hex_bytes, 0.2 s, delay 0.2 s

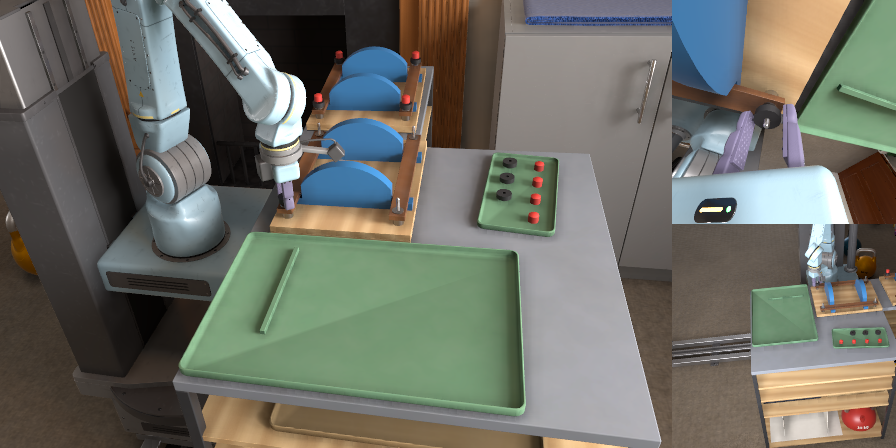R -123 593 914, 0 100 0, 34 0 -94, 34. Base. Camera 654, -4 58 82, 100 6 0

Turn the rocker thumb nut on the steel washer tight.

84D7F680180A80D327874800800800
